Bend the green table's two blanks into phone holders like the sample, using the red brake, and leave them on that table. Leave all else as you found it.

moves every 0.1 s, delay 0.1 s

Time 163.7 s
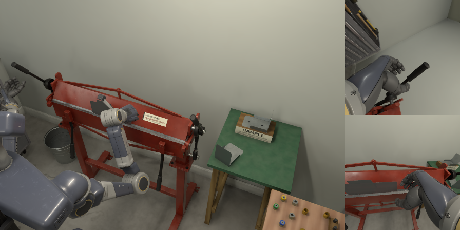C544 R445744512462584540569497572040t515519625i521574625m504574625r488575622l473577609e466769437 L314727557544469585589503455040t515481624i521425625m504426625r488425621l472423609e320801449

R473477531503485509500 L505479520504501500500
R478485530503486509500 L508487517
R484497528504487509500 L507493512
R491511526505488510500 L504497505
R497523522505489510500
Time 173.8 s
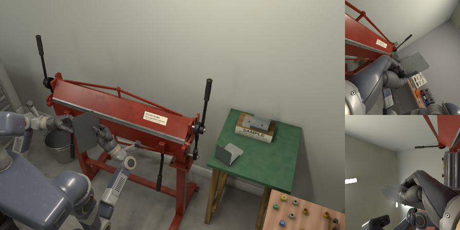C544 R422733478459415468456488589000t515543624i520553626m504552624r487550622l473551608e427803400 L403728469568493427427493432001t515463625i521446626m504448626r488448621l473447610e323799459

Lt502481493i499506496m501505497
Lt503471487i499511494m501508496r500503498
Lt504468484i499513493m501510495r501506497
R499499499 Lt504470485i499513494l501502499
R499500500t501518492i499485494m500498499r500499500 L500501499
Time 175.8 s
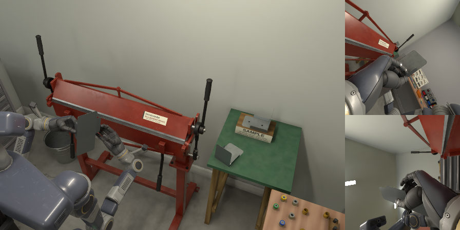C544 R431747485456415471459490591040t514519624i521575625m504574625r488574622l473577609e430802404 L404734472569496428428493431000t518459624i528448624m504451624r489453620l473451609e323800455

R527493497493513494500 L499524501515495506500
R529489496492515493500 L499527501516494507500
R529488496492516493500 L500526502516493507500i498517492r500499501
R529488496493516493500 L500525503516494507500
R529488496493515493500 L501523504516494508500i497518491
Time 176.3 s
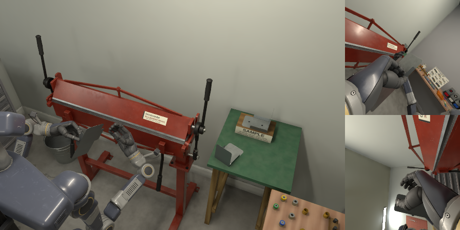C544 R446743485441419497485507599040t514519624i521575625m504574625r488574622l473577609e431802401 L404748474575523438436505424000t518459624i526447625m504451624r488454620l473451609e323802446

R529487496492515493500 L501520505516494509500i491517491m500507496r501505497
R529487496492516493500 L502517506516494509500
R528487495493516493500 L502515508515494509500t503473486i499519491r499500500
R528487495493515493500 L503512508515495510500
R528487496492515493500 L503510510515495511500i497520490r500501500
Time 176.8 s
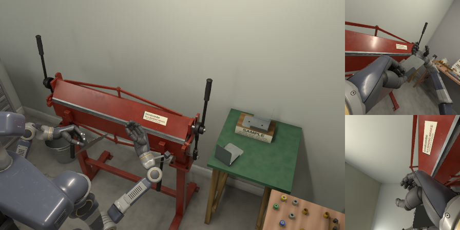C544 R462737484434429526516521596040t514519624i521575625m504574625r488574622l473577609e434802402 L406760478574552458442517420000t516457623i522445625m503451625r488453620l473451609e323802445

R528487497492516493500 L504508511514495511500
R528487497493516493500 L505506512514494511500t501474487r501503499
R527488498493515493500 L505504512514494512500
R527488499492515493500 L505504513514495512500e501491528
R527487499492516493500 L505504513514495512500
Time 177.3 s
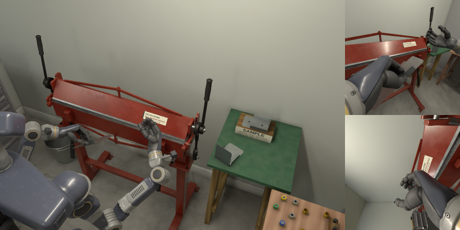C544 R478731484438444555546530583040t515519624i521575625m504574625r488574622l473577609e442799406 L408765486563575482445526421000t516457623i520445625m503451625r488454620l473451609e324799457

R526487500493516493500 L505505513514494512500
R526488502493516493500 L505504512514494511500
R526488503492516493500 L505504512513495512500
R526488503492515493500 L506505512513495512500t500475488m501507496r501503498
R525489504493515493500 L506505512513495511500
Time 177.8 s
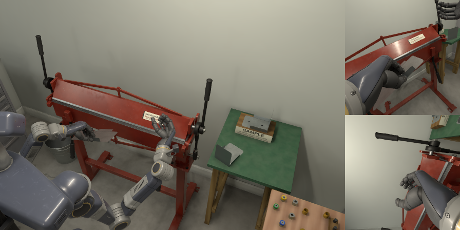C544 R494726486452462579573533560040t515519624i521575625m504574625r488574622l473577609e451795410 L411769495544589508446533423000t516457623i520445625m503450625r488454620l473451609e328795468

R525489505493516493500 L504505511512495510500
R525488505492516493500e517489507 L502502507509497507500
R525488505492516493500 L501501503505499504500
R525489506492516493500 L500500501503499502500
R524489507493516493500 Lt499476488r500503498
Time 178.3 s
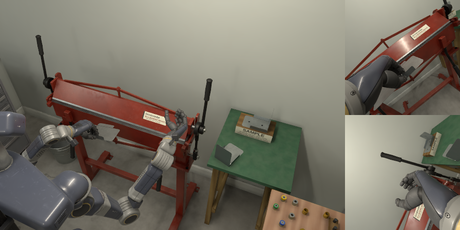C544 R509721490473480594591528531040t515519624i521575625m504574625r488574622l473577609e460789415 L412771500531592525446538425000t516457623i520445625m503451625r489454620l473451609e330793471

R525488506493516493500
R525489506492516493500
R525489506492516493500
R524489507492516493500
R525489507493516493500
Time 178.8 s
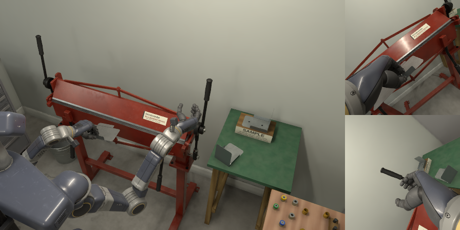C544 R525716494501496600598517500040t515519624i521575625m504574625r488574622l473577609e466781422 L412771500530592525446538425000t516457623i520445625m503451625r488454620l473451609e330793471

R524489508493515493500 Lt498476488r501504498
R522491510493514494500
R521493513494512495500
R518495519496509496500e505486511
R516497523497507497500
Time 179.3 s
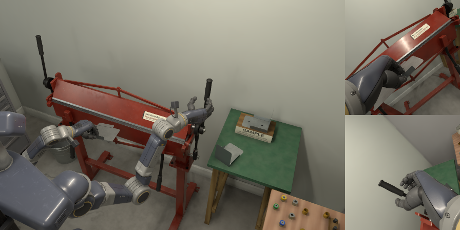C544 R539711500526507596596504474040t515519624i521575625m504574625r488574622l473577609e470773429 L412771500530592525446538425000t516457623i520445625m503451625r488454620l473451609e330793471

R513499526 Lt497477489
R509500526500502499500
R506501519
R503500511500500500500
R501499503
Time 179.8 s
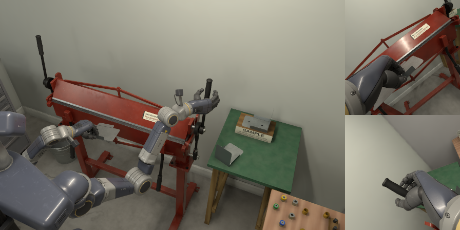C544 R545712513531508595595501468040t515519624i521575625m504574625r488574622l473577609e470767434 L412771500530592525446538425000t515457623i520445625m503451625r488454620l473451609e330793471

R499499500
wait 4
R498498499
hold
L498498500t496477489r501505497
R498499499
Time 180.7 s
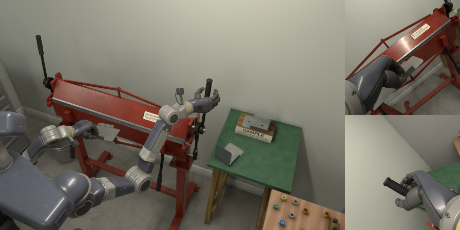C544 R545712514531509595595502469040t515519624i521575625m504574625r488574622l473577609e470766435 L412771500530592525446538425000t515457623i520445625m503451625r488454620l473451609e330793471

hold
Rt500504500i500498500m500498500r500497500l500498500 L499499499
R501499505t500506500i500496500m500496500r500495500l500495500 L500500500501501500500
R504500513i500496500r500495500 L501500503502503501500
R503500512t500505500i500496500m500496500r500495500l500495500 L502502507504505503500
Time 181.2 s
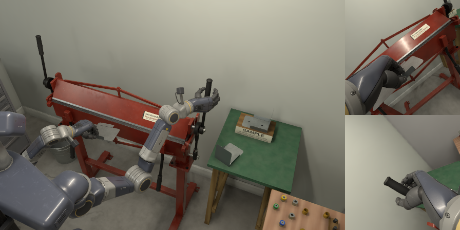C544 R546712517531509595595502469032t515524624i521571625m504571625r488570622l473573609e470765436 L412771501530592526444539427000t515457623i520445625m503451625r489454620l473451609e330793471

Rt500504500i500496500m500496500r500495500l500495500 L504502510506506504500
Rt500504500i500496500m500496500r500495500l500495500 L506502512505505503500t495478489m502507496
Rt500504500i500496500m500496500r500495500l500495500 L506502513503503502500e496496507
Rt500504500i500496500m500496500r500495500l500495500 L505502514e497496507
Rt500504500i500496500m500496500r500495500l500495500 L505501514501501500500e499496506
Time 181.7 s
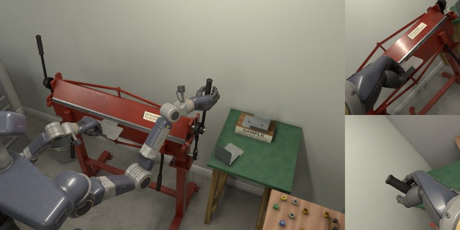C544 R546712518531509595595502469019t515531624i521565625m504564625r488562622l473565609e470764436 L416773508527592529437540433000t515457623i520445625m504450625r489454620l473451609e328791474

Rt500504500i500496500m500496500r500495500l500495500 L505500514i500521490m500506497e500496506
Rt500504500i500496500m500496500r500495500l500495500 L505500513e501496506
Rt500504500i500495500m500496500r500495500l500495500 L504499510
Rt500504500i500495500m500496500r500495500l500495500 L502498506
Rt500505500i500495500m500496500r500495500l500495500 L501499502
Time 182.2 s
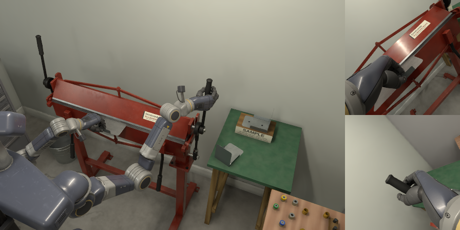C544 R546712518531509595595502469006t515537624i521558625m504558625r487554622l473557609e470764436 L418774514527592529437540434000t515458623i519446625m504450625r489454620l473451609e328789477

Rt500505500i500495500m500496500l500496500 L500499500
Rt500505500i500495500m500496500
Rt500499500i500495500m500496500
Rt500505498i500498499m501500500r500498500l500498500 Lt497478490r501505497
R497498493501500499500t502516494i499494497m500499499
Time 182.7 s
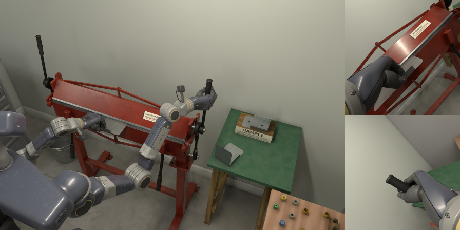C544 R546712518531509595595502469000t515540625i521552626m504553625r487550622l473553609e470764436 L419774515528592529437540434000t515458623i519446625m504450625r489454620l473451609e328789477

R493497485502500498500t503527488i498488494m500496497 L499499499501500500500
R490498474505500498500t504530484i498484492m500494496
R487496464507500497500t504528486i499481491l501497499e495525482 L499499498
R483497454508501495500t503527486i497482492r501497498l500496499e492530477 L498498496502500501500
R482500451509501495500m500498500e486533476
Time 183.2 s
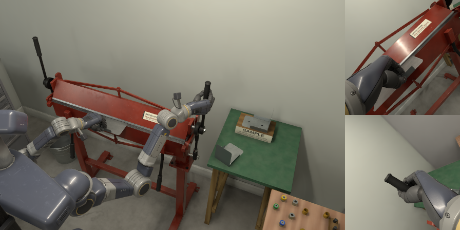C544 R541712508530498595595499470000t516545623i519554625m504548621r487550622l472554610e467774430 L419775515527591530437540434000t515458624i519446625m504451625r489454620l473451609e328789477

R483506452510501496500r501495498e482533476
R484510455509502496500e480532475 L499499499
R486513459508502497500r500496498
R488514463507501498500i503483493r501494497
R490514468506501499500
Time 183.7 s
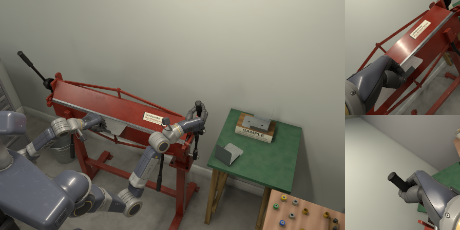C544 R533716489530480593595494468000t515545623i518554625m504548622r487551622l471558611e457790417 L419775515527591531436541434000t515458624i519446625m504451625r489454620l473451609e328789477

R492514473505501500500l503492497
R493512478504501500500
R495511481503500501500i499485493r501495498l503491497
R497508485502500501500i499484493l501493498
R497508486
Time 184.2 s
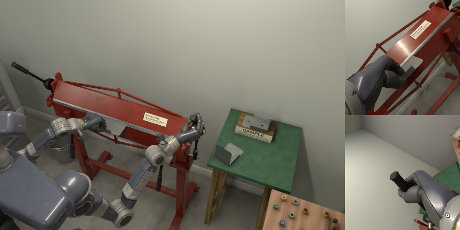C544 R530720482529471591594493468000t516545623i521553625m504548622r488552623l472559611e450795412 L419775515527591530436540434000t515458624i519446625m504451625r489455619l473451609e328789477

hold
hold
R499505491t502523488i496487494r500494497l500495499 Lt497480491i501518491m501505497r500504497
R501503494t500510496i498494498m500500499r500497499l500497499 Lt499492497i501508497m500502499r500502499
R501502496499500504500t500499500i501500500m500501500r501500500l500501500 L499496498t500501500i500499500m500499500r500499500
R502501497498500503500t500498500i501502500m500502500r500502500l500502500 L498493497t500502500i500498500m500498500r500498500l500498500
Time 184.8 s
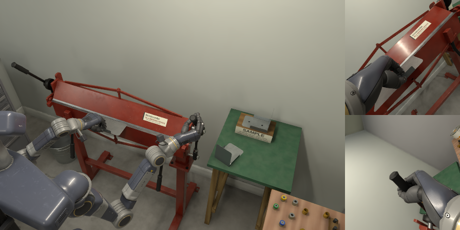C544 R530720482530472591594493467000t517544623i523553625m504548622r487553623l472560611e450795412 L419774515527591531436541434000t515459624i519445625m504450625r489454620l473451609e329789477

R502500498t500498500i501503500m500504501r500503500l500504500 L497488495t499503500i499498500m500497500r500497500l500496500
R501499500t500498500i500504500m500505501r500504500l500504499 L495485493500500500500t500504500i500498499m500497499r500497500l499495500
R501499501t499490500i500510500m499513502r501509499l501511498 L494487493499498499500t500511500i501491499m500490499r501490500l499484501
R500499500500500501500t498477500i500517500m500518502r501519499l500515498 L492491496497496498500t500518500i501484500m500479500r500479502l499478501
R498500496t498480500i499515500r500515499 L490496498495493496500i502486501m500483501l499482500
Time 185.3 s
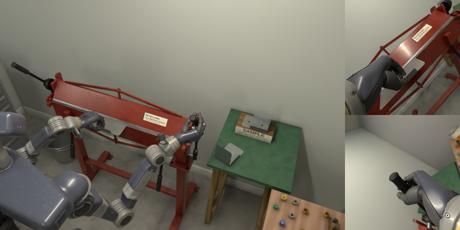C544 R531720482530474592594495467011t516534624i524561625m503559624r488562623l473569610e451794413 L416768512527591531438541433014t515468624i519437625m504440625r489445620l472439610e330787479

R496501491t499489500i497509500m501512501l499505499 L489500498494490494500t500510500m500489500r499489501l500489499
R493504482t500498500r499503499 L487504499492488492500r499492500
R491506476i498501500 L486507500491487492500m500499500l501497500
R489509473 L485508500491486492500
R488512474499501501500 L486509500491486492500
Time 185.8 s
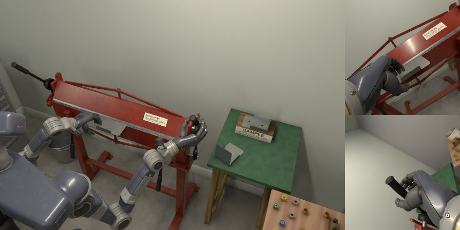C544 R528722474531474592594495467040t515519624i521574625m504574625r487575621l472577609e446798406 L410770512533591524459537417040t515481624i521426626m504426625r488426622l472423609e330792472

R486520480498503503500 L486509500491486492500
R484528488498505504500 L486508501491486491500
R482537497497506507500 L485509501491486491500
R480543502496507509500 L485509500491486492500
R479546505495508509500 L486509500491486492500
